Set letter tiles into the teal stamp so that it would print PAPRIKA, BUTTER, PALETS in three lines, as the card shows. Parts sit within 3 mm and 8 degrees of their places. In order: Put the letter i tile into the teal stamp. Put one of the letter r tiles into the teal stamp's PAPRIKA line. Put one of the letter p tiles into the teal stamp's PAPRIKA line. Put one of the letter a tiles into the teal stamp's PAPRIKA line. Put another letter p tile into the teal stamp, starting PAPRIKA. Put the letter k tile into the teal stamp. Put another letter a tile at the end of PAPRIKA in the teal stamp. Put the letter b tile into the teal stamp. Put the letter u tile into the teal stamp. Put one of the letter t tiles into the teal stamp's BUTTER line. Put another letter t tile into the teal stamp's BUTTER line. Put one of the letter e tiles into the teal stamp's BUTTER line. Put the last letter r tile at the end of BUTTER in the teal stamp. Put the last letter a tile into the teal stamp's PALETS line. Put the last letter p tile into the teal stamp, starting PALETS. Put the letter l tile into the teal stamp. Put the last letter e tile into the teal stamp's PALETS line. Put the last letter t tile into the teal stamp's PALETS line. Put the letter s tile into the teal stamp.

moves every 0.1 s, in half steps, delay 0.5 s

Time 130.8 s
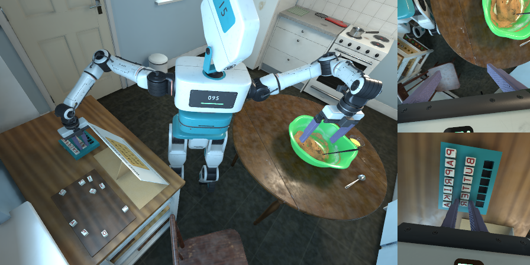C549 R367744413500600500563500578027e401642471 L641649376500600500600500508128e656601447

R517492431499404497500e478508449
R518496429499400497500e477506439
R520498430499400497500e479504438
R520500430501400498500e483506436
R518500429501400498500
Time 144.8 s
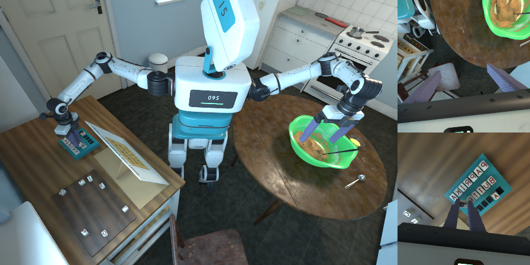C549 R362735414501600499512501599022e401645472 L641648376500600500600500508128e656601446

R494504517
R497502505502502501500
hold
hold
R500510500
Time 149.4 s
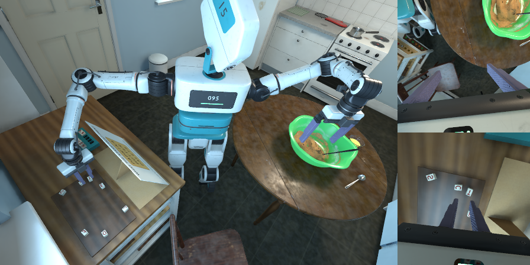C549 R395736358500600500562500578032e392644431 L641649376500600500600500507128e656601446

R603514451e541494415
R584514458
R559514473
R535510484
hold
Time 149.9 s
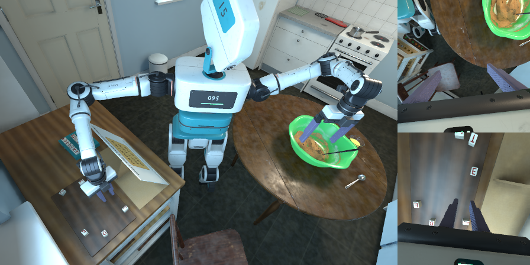C549 R425738339500600500563500578032e397644407 L641648376500600500600500507128e656601446

R503500499
R500500500
hold
R500506500
R500520500
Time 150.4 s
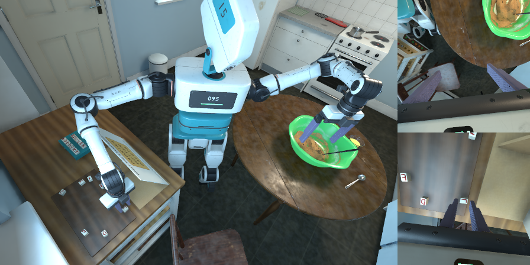C549 R443741331500600500563500578032e406644390 L641648376500600500600500507128e656601446

R500528500
R500526500
R498518499500500500478
R500512500
hold
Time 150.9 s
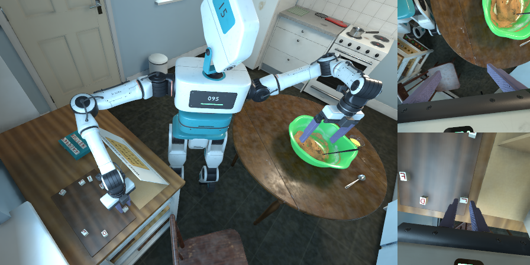C549 R443742331501600499563500578032e406644390 L641649376500600500600500507128e656601446

hold
R500500500
hold
hold
hold
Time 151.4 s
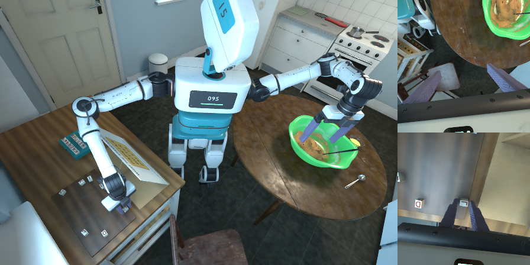C549 R443747331501600500563500578024e407646388 L641649376500600500600500507128e656601446

hold
R500476500
R496454502
R485452512
R469462528
R443474547
R421482564
R409490568
R405496566
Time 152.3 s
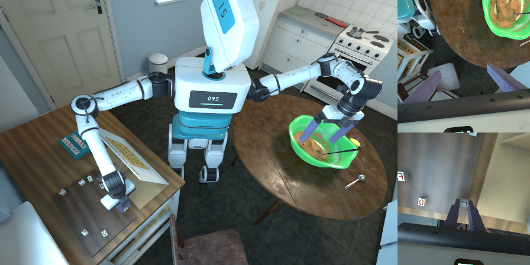C549 R443742331501600499563500578022e406644390 L641649376500600500600500507128e656601446

R404500565
R404500565
R403500562
R401500561
R403500562e502508574
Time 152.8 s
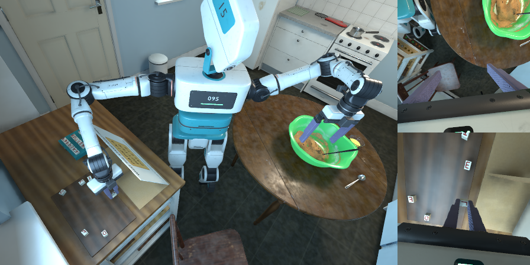C549 R426735345501600499563500578022e396643410 L641648376500600500600500507128e656601446

R405502566
R409502568
R413500573
R421500578e512508561
R430500584
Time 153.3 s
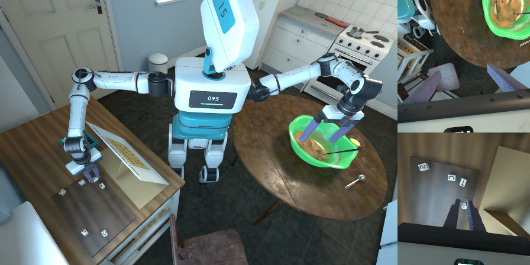C549 R399735363501600499563500578022e392644434 L641649376500600500600500508128e656601446

R441500593
R451502603e522500567
R463504613e532504578
R475506621e538502580
R489508618e543496578
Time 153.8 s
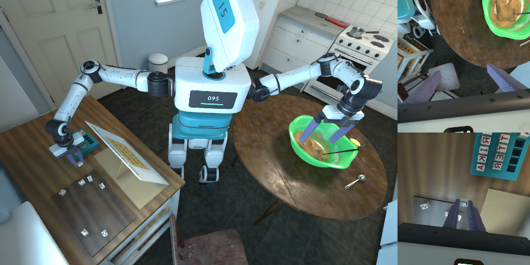C549 R374735383501600499563500578022e394646452 L641649376500600500600500507128e656601446

R495510607e540494565
R498508579e531498545
R500508549
R501506522
R500502507
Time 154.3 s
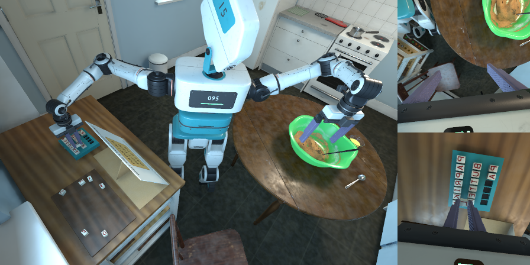C549 R362736413501600499563500578022e402647473 L641648376500600500600500507128e656601446

hold
hold
R500510500
R500522500
R498524499
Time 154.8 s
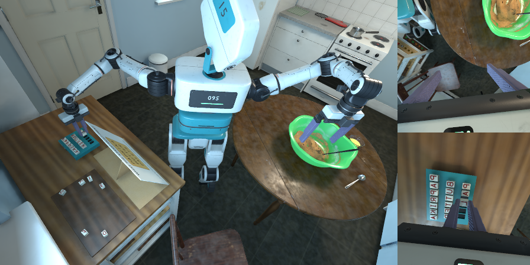C549 R362738431500600499563500578022e410646484 L641648376500600500600500508128e656601446

R498520499
R500516500
R502516501
hold
hold
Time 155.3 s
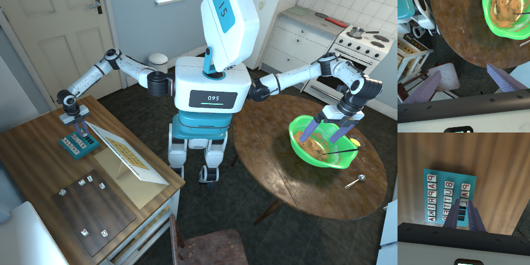C549 R362741432501600500563500578022e410646484 L641649376500600500600500507128e656601446

hold
hold
R498502499500500500510
hold
hold
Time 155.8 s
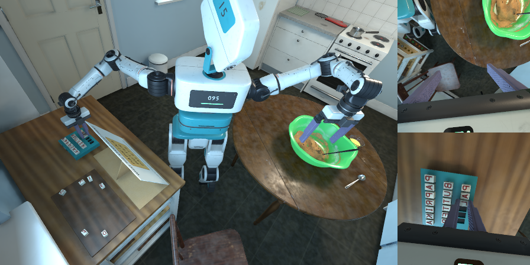C549 R362744432501600500563500578022e409648483 L641649376500600500600500507128e656601446

R500502500
R500492500
R500476500
R503468488500494500500
R503470464500484500500e490496487
R505476430500470500500e476504466
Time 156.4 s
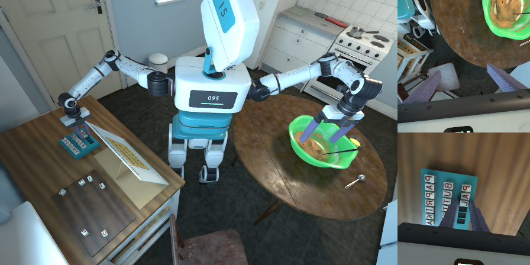C549 R362745432501600500563500578032e409648482 L641649376500600500600500508128e656601446

R511484394500454500500e461504441
R518490375500444500500e454502422
R526496373500440500500e456500414
R537498382500440500500e464498414
R547498388500440500500e472498419
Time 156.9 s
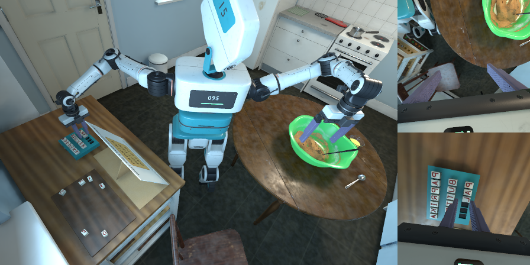C549 R362739428500600499558500581032e408646482 L641648376500600500600500507128e656601446

R559500396498442499500e479500424
R573502404498442499500e485500430
R587504412497440501500
R599506420498440499500
R601510431500444500500
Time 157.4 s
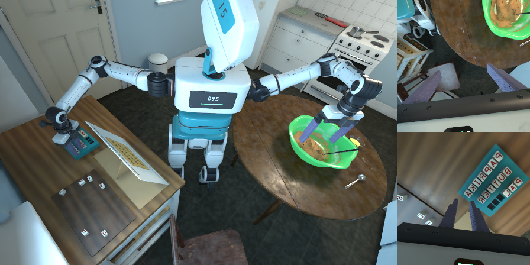C549 R368736396501600500510500599032e397646461 L641648376500600500600500507128e656601446

R595514441500450500500
R578516454498462499500
R554514470498474499500
R530510486498486499500
R510504495
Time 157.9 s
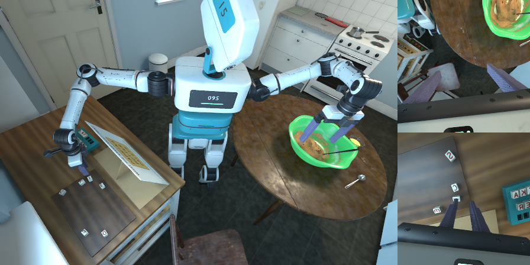C549 R390737370501600500454500589032e392645440 L641649376500600500600500508128e656601446

hold
R500500500501500498500
hold
hold
R498514499
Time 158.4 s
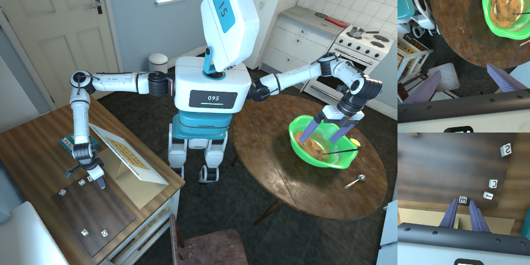C549 R408741359500600500428500570032e393644426 L641649376500600500600500507128e656601446

R498528499
R500528500
R500520500499500502478
R499512502
R500506500
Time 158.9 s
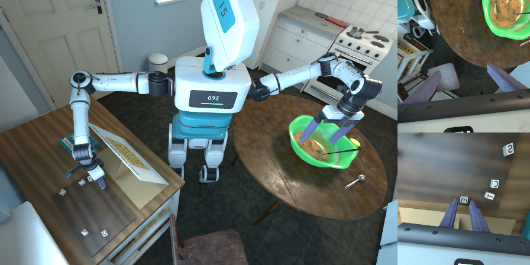C549 R408741358501600501428500569032e393644425 L641649376500600500600500508128e656601446

hold
hold
hold
hold
R500478500
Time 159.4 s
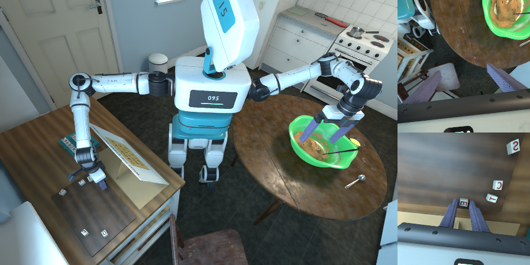C549 R408747359500600500428500569023e393644423 L641649376500600500600500507128e656601446

R499454502500502500500
R488450516501510498500
R471462532501522498500
R446474554500538500500e498508576
R423482572500552500500e502512593
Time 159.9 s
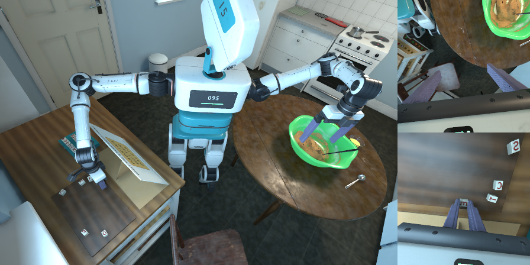C549 R408747359500600501428500569022e393644423 L641649376500600500600500508128e656601446

R411490577500558500500e507512591
R406496576502560501500e511508575
R406500576502560501500e512504564
R408500577502558501500e513504555
R416500582500558500500e516504554
